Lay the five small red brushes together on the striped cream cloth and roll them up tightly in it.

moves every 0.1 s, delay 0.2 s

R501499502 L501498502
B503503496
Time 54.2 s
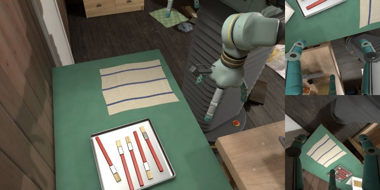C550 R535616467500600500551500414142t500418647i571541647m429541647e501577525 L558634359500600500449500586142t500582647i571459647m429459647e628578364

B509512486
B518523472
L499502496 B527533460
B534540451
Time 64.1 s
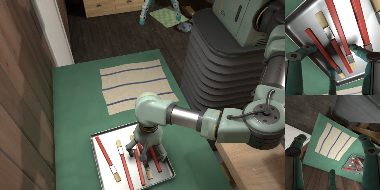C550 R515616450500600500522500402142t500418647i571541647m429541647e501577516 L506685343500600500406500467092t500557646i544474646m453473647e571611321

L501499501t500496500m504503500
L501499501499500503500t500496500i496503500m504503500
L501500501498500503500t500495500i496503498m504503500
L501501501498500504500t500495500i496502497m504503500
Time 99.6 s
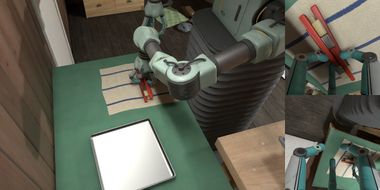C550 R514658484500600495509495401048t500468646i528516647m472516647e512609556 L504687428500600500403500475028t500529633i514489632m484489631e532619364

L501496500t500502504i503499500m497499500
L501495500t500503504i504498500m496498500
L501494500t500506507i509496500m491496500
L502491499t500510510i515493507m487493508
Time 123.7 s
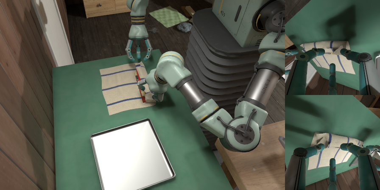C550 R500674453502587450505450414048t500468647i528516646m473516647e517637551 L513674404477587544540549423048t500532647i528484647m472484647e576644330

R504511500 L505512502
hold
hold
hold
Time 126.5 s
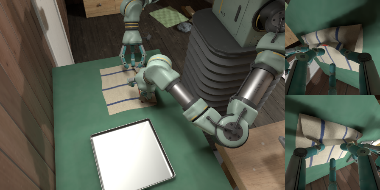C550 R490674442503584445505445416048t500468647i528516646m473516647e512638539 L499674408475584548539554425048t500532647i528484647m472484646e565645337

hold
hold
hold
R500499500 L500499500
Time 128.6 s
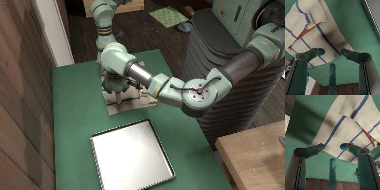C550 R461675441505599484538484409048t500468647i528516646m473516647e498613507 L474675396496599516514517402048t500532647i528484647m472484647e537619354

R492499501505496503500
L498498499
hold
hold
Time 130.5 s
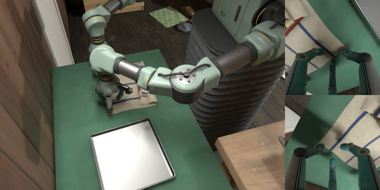C550 R455683441502600495543495410048t500468647i528516646m473516647e499615499 L469683394500600505509505401048t500532647i528484647m472484647e533620361

R502509501 L502509500
hold
L501502501
L501502501
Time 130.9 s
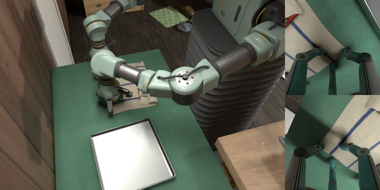C550 R455686441502600495542495410048t500468646i528516646m473516647e499617498 L469686393499600504509504401048t500532647i528484647m472484647e534622361

hold
hold
hold
R503502498t500504501i496498501m505497500 L501501504t500495500i496502500m504502500
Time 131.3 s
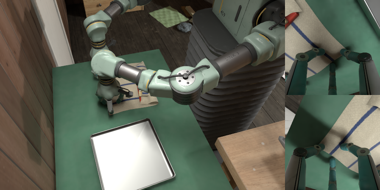C550 R455686441502600496543495410048t500468646i528516646m473516647e499617498 L469686393499600504509504400048t500532646i528484647m472484646e533622362

R504502495 L501501507
R506502492t500501500i496498500m505497500 L500501511t500498500i496502500m504502500
R507503490t500500499i495497500m505497500 L500501513t500501500i496502500m504502500
R508503489i495497500m505497500 L500501513i496502500m504502500
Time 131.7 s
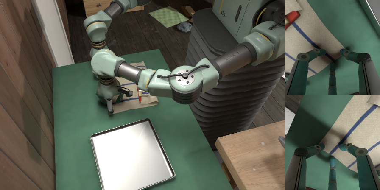C550 R456686440501600496542496409043t500466647i524514647m478513647e500617497 L469686395499600504509504400042t500532647i524486646m476486646e533622363

R507503490t500502500i495497500m505497500 L501501511i496502500m504502500
R506503492t500502500i495497500m505497500 L501501508t500498499i496502500m504503500
Rt500502500i495497500m505497500 Li496502500m504503500
R504503497t500503499i495497500m505497500 Li496503500m504503500
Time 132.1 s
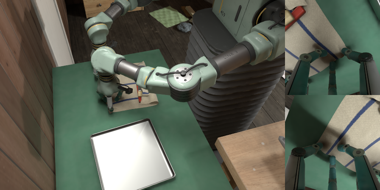C550 R457686438501600497542496409039t500461648i519511647m482511647e500617495 L468686398499600503509504400039t500536647i520488647m480488647e532622365

Rt500503499i495497500m505497500 Lt500499500i496503500m504502500
Rt500502499i495497499m505497499 Li496503500m504502500
Rt500502499i495497499m505497499 Li496502500m504502500
Rt500501500i495497500m505497500 Li495502500m504502500
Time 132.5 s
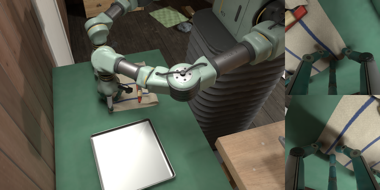C550 R457686437501600497542496409030t500459647i513507647m489507647e500617494 L468686398499600504509504400031t500536647i515492647m485491647e532622365

Rt500501500m504497500 Li495502500m505502500
Ri496498500m504497500 Li495503500m505503500
Rt500501500i495497500m505497500 Li495503500m505503500
Rt500501500i495497500m505497500 Li495503500m505503500
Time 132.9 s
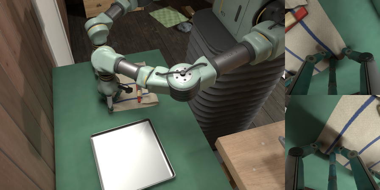C550 R457686437501600496542496409025t500458647i509505647m493504647e500617494 L468686398499600504509504400025t500537647i510494647m489494647e532622365

Ri495497500m505497500 Li495503500m505503500
Rt500501500i493497499m506497499 Li495503500m505503500
R503502500t500505499i493496496m508496496 Li494503499m506503499
R503501501t500514497i482491488m518491488 L501500502i493503499m507503499
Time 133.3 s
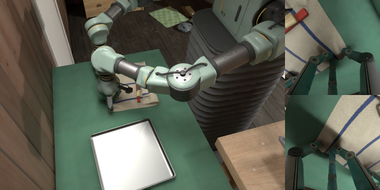C550 R457686437502600496542496410020t500457647i506502649m495501648e500617494 L468686398499600504509504400018t500536647i506497648m494497648e532622365

Rt500522494i473486479m527487478 L501499502t500490497i488507492m512506492
R501500502t500522493i470486476m531486475 Lt500481494i478512483m522512483
R501499502t500515495i469488477 Lt500476491i470515475m529515475
Rt500509497
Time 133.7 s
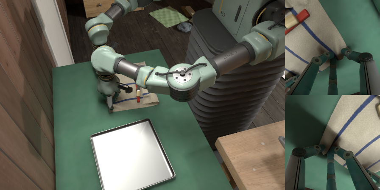C550 R458686437502600495543495410011t500477642i505494646m496492645e500618495 L468686399500600504509504401008t500523643i505504646m495504646e532622365

Rm530493478 Li470509478m530509479
Lt500490496
Rt500509497
Lm531509478
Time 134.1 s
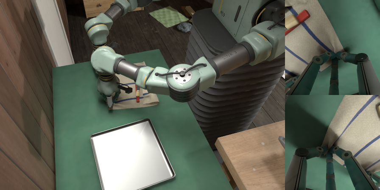C550 R458686437502600495542495410010t500478642i505493646m496492646e500618495 L468686399500600505509505401007t500519642i505505646m495506646e532622365

Lt500489495i470510477m531509477
R502498502
hold
hold
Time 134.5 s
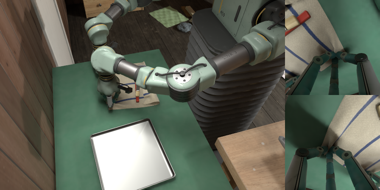C550 R458686437502600495543495410010t500478643i505494646m496493646e500617495 L468686399500600505509505401007t500519643i505506646m495506646e532622365

Ri469491477
hold
hold
R507493502t500509496 L507493502
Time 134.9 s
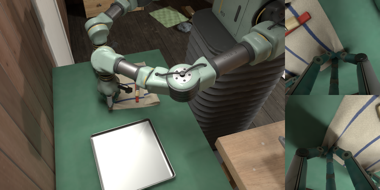C550 R458686437502600495542495410010t500478643i505494646m496493646e500617496 L468686399500600505509505401007t500519643i505506646m495506646e532622365

R514486504 L513487503
R522478506 L519480505i469509477
R527474508 L524476506
R532472510 L528476508
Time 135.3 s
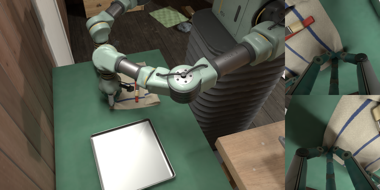C550 R462682438502600495543495410010t500478643i505494646m496493646e499616500 L472682400499600505509505401007t500519643i505506646m495506646e533621361

R535474511 L532477509
R537477511 L534479510
R538479511 L535481510
R540482511 L536485510
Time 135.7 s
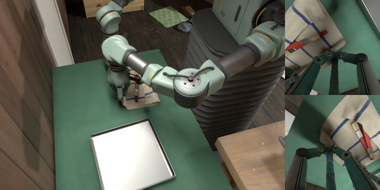C550 R474673442502600495543495410010t500478643i505494646m496493646e498612509 L483674403499600505509505401007t500519643i505506647m495506646e536618355

R541486511 L537489510
R540492511 L536493510
R537496511 L535496510
R534501510 L532499509
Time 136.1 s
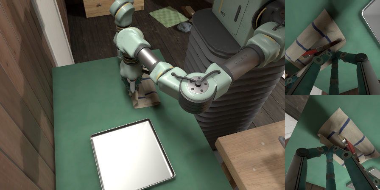C550 R486669445501600495543495410010t500478643i505494646m496493646e498610517 L494671406499600504509505401007t500519643i505506647m495506646e540618349

R531504509 L529502509
R529506508 L526505508
R527507508 L525506507
R523507507 L522505506
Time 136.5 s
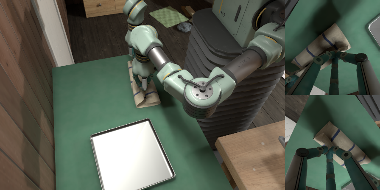C550 R497670448502600495542495410010t500478643i505494646m496493646e499612521 L504672408499600505509505401007t500519643i505506647m495506646e542620347

R519506506 L520505506
R516506505 L517504505
R516506504 L516504504
R516506504 L515504504e504511500
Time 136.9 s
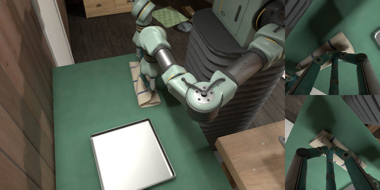C550 R504673450502600495542495410010t500478643i505494646m496493646e500615523 L511674410500600505509505401007t500519643i505506647m495506646e544623346

R515506504 L515504504e504511500
R515506504 L514504504e503509500
R514505504 L513503504
R510503503
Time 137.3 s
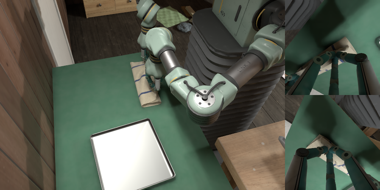C550 R509675451502600495543495410010t500478643i505494646m496493646e500618523 L515676412499600505509505401007t500519643i505506647m495506646e545626346

L505500502
hold
hold
hold
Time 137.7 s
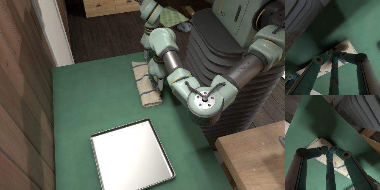C550 R511677451502600495543495410010t500478643i505494646m496493646e501619524 L518676412500600505509505401007t500519643i505506647m495506646e545627346

hold
R501499500
L500499500
hold
